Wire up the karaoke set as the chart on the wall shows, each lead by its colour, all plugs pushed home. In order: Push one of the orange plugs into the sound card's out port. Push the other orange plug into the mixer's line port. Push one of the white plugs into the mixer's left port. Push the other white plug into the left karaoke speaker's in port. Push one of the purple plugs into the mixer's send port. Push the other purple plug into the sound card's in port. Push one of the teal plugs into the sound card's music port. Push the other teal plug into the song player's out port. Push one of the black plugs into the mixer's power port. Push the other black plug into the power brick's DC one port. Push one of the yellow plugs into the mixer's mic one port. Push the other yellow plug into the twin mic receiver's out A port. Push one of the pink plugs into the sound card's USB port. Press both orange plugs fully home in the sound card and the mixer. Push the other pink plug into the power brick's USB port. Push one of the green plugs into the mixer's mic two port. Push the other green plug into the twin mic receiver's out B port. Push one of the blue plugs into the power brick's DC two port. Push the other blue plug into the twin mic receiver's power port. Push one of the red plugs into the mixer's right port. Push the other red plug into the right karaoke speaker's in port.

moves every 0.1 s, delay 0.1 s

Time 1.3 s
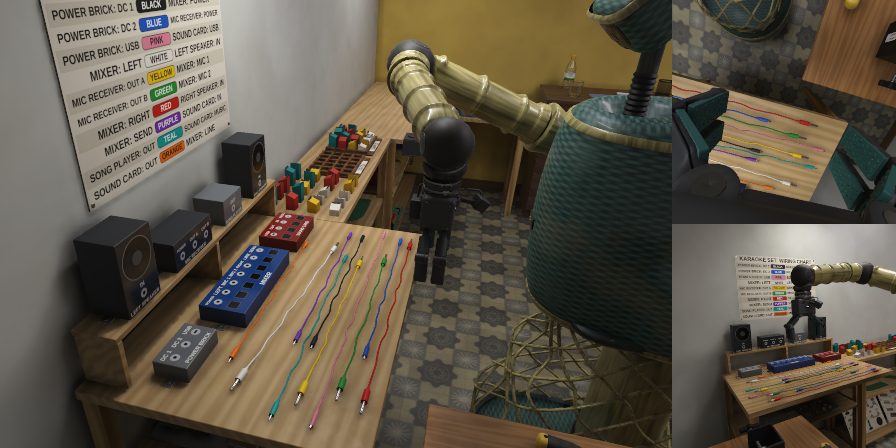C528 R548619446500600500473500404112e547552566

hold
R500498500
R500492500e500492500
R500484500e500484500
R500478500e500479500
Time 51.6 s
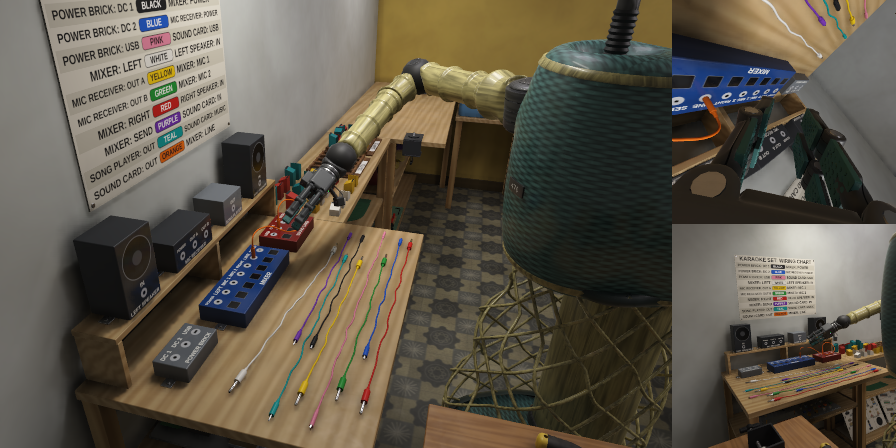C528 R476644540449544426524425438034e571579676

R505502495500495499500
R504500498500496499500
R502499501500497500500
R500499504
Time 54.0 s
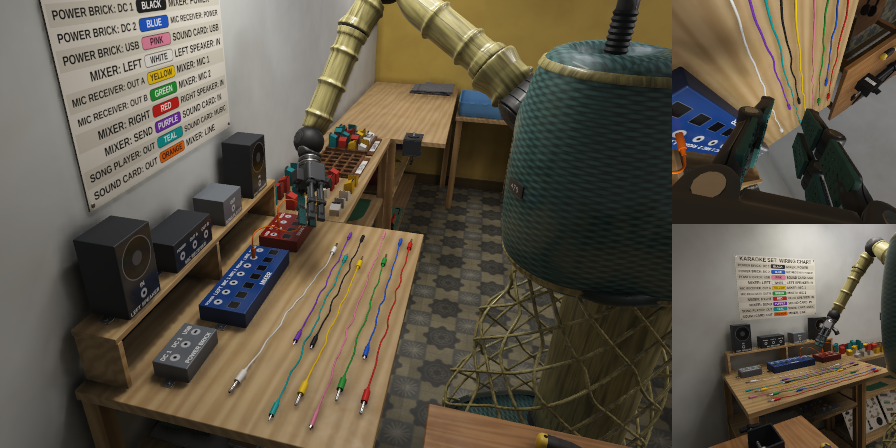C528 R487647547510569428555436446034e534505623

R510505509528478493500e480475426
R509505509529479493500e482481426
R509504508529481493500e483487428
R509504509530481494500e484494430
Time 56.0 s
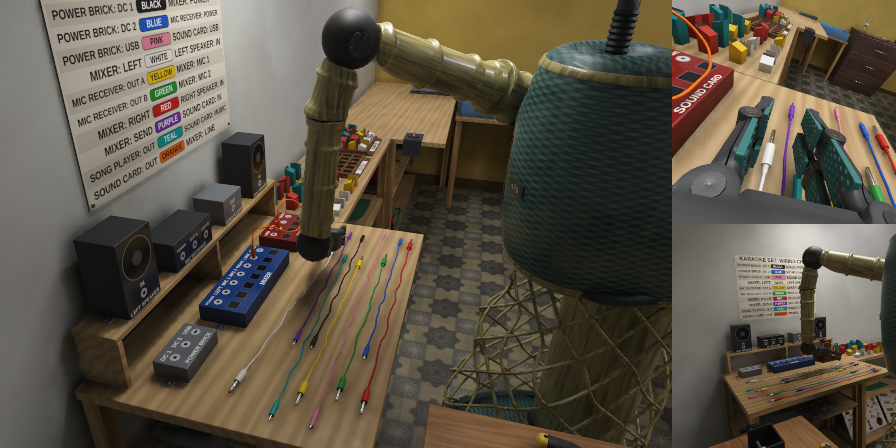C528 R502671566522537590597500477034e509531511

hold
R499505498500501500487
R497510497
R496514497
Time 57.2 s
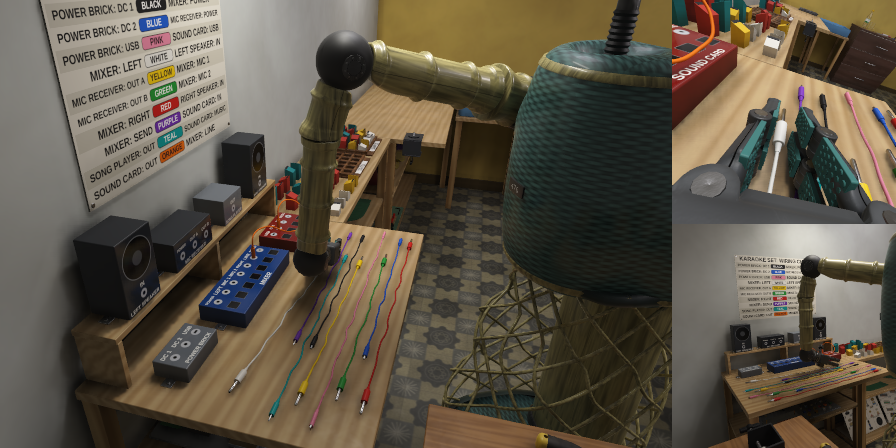C528 R501681565522537590597500476021e506541511

hold
R500501500500500500490
R500501500500500500490
R500501500500500500482
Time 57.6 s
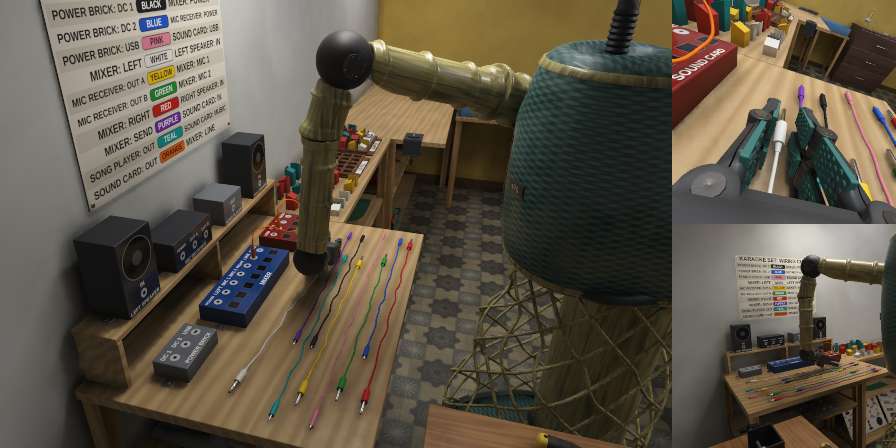C528 R501681565522537590597500476018e506541511

Re498500505
hold
hold
hold
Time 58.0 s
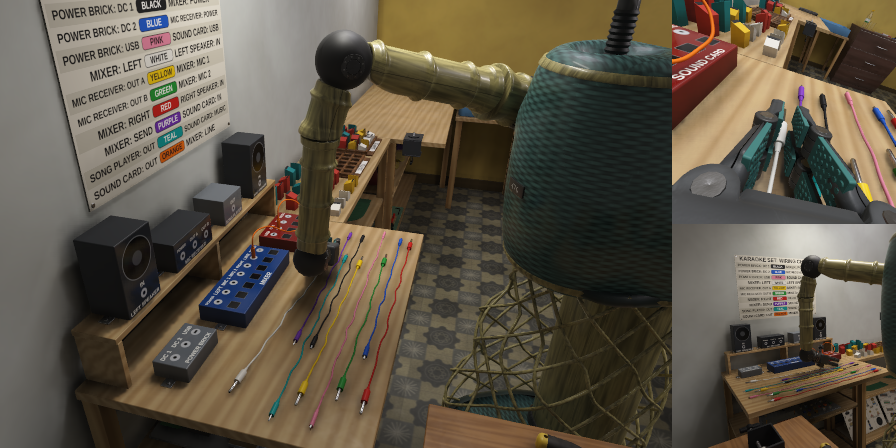C528 R501681565522537590597501476012e506541512

hold
R499488499499500500500
R497474496499500501500
R494461490498502507500e511457511
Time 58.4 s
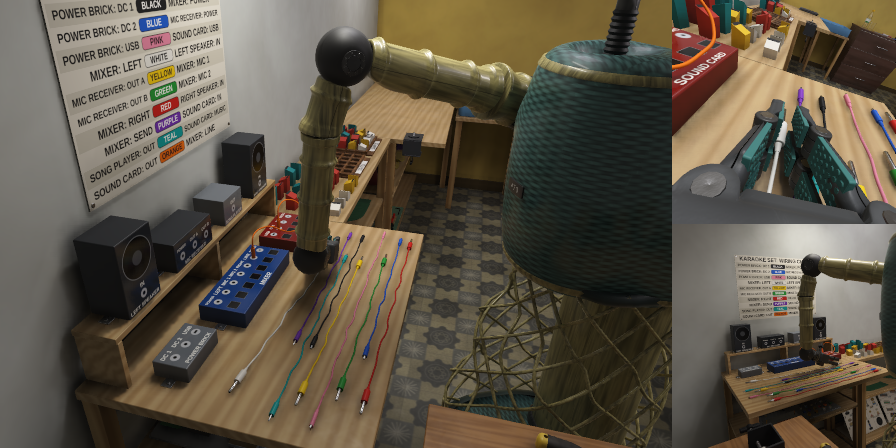C528 R500678564522538590597500476012e506539512

R490456482496503513500e513448520
R484458475493505519500e519446514
R480464469491507523500e524450503
R478471464489509526500e526456498
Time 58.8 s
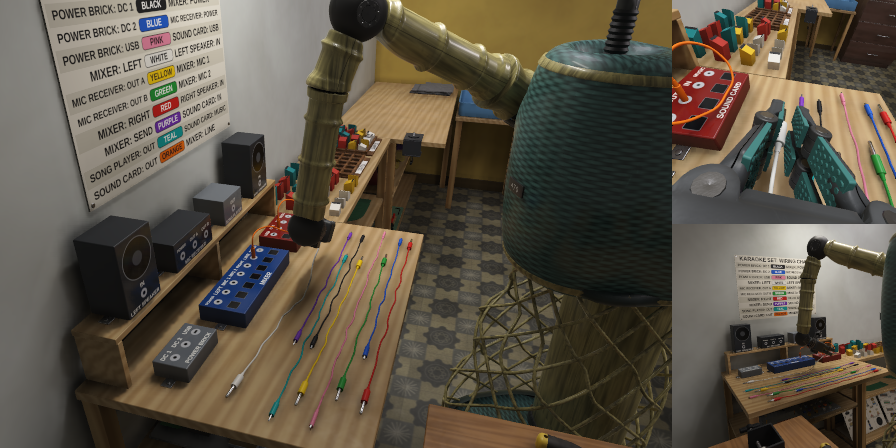C528 R495661556517550585593519470012e512518517

R477477461488510527500e525461498
R476483460486511526500e523467500
R476487460484512525500e521471501
R476490459483514525500e518476501
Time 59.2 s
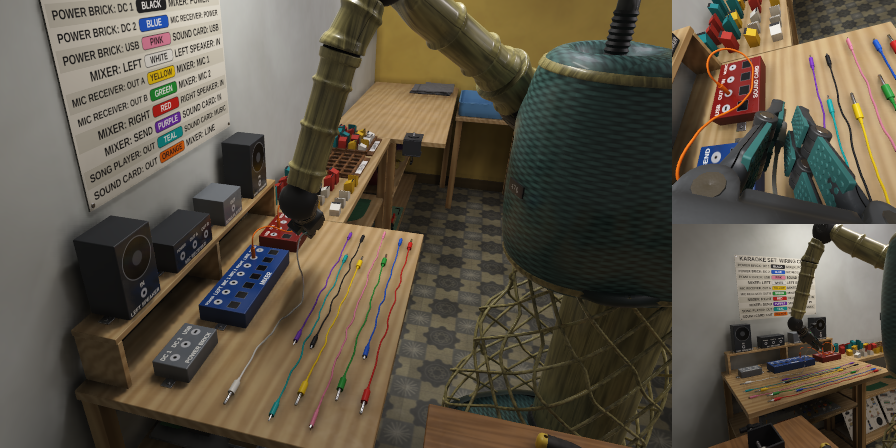C528 R485651539506570572574545450012e523501516

R476492459482516525500e516480499
R476495459481517524500e514484498
R475497460480517523500
R473499461479518521500
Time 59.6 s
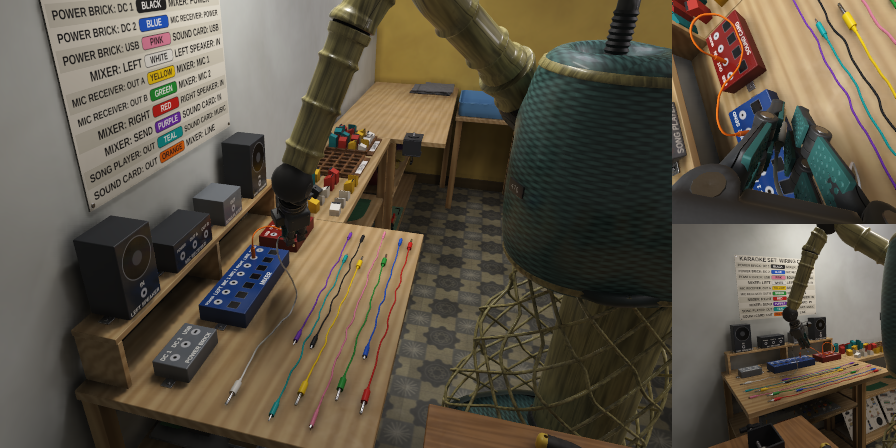C528 R475648521493586551542549423012e530493515

R472499462479519520500
R470499465479521520500
R468499469479521519500
R466500475479521518500
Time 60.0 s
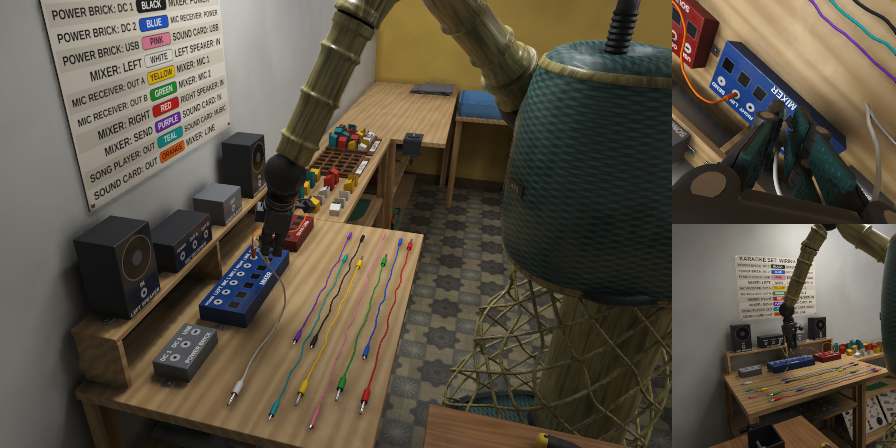C528 R465647507480593530508532406012e534490511

R464502483480521516500
R464511492486515511500
R466518500492508506500
R475522504497504503500
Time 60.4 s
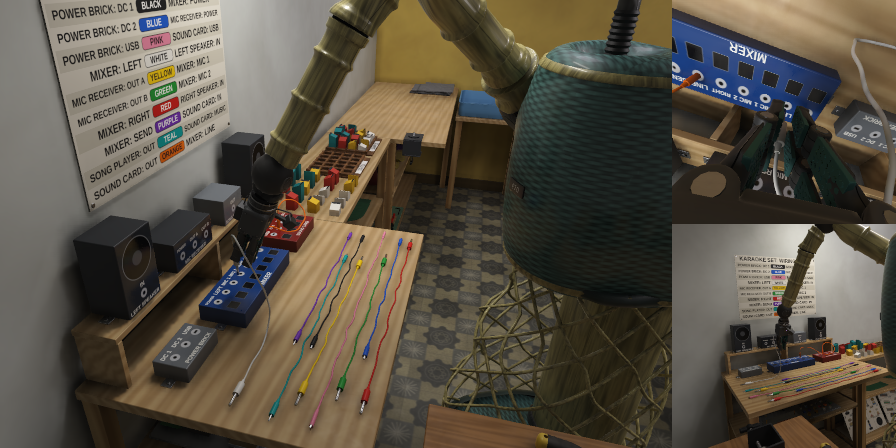C528 R448649498465593512476503403012e533494507

R486521504
R495513502
hold
hold
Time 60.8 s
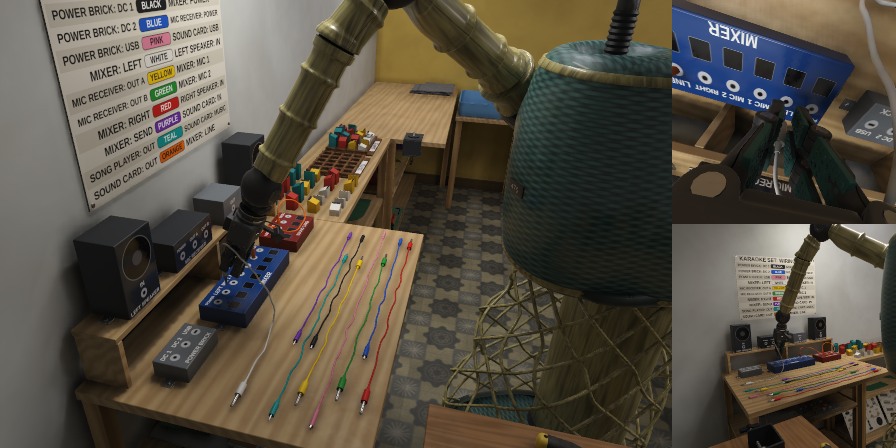C528 R442656499464593511473501404012e528502506

hold
hold
R500500500
hold
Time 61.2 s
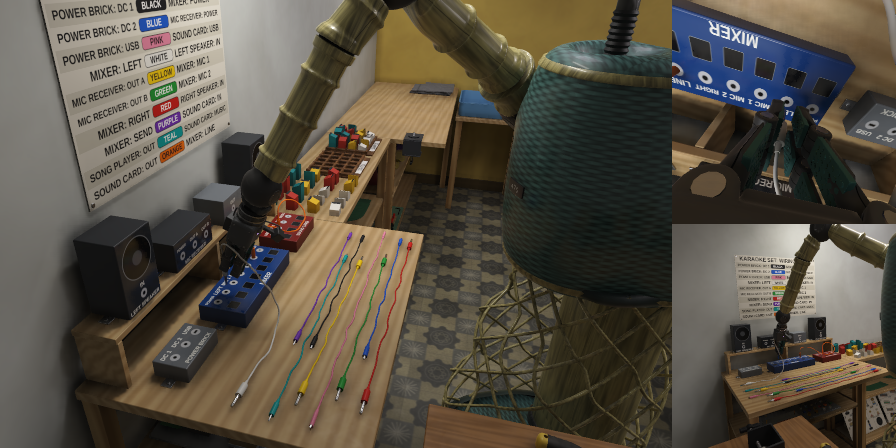C528 R442656499464593511473501404012e528502505

hold
hold
hold
hold
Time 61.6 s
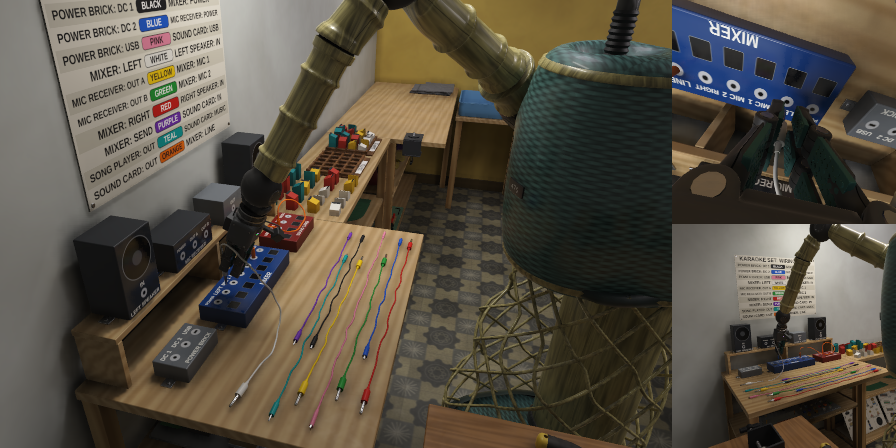C528 R442656499464593511473501404012e528502505

hold
hold
hold
hold
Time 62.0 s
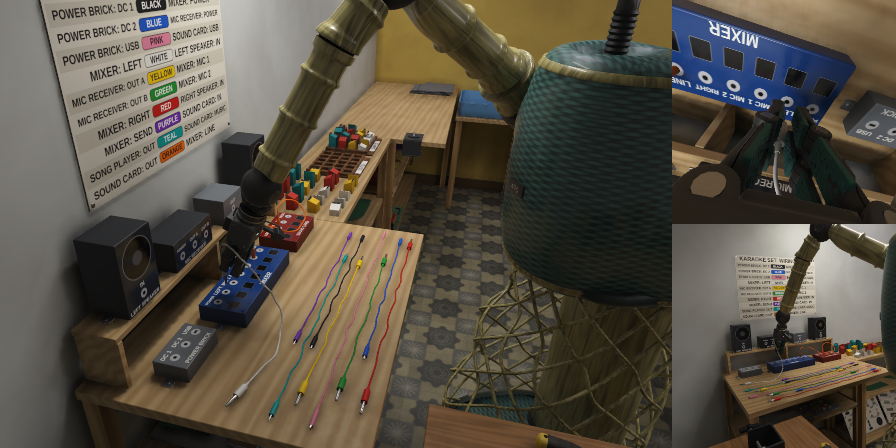C528 R442656499464593511474501404012e528502505

hold
hold
R499504500
R499508499
R499510499
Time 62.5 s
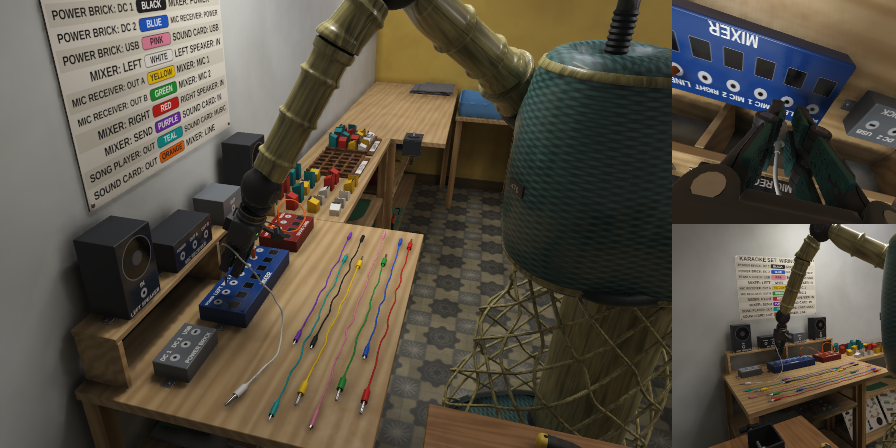C528 R442657499464593511474501404012e527503505

R499509499
R499509500
R500510500
R500511500
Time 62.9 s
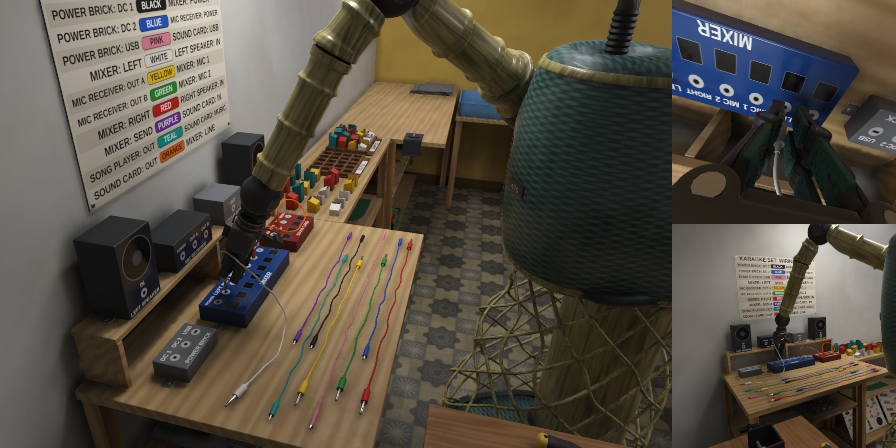C528 R442661499464593511474501404012e526506504

R500510500
R500510500
R501511500
R501511500
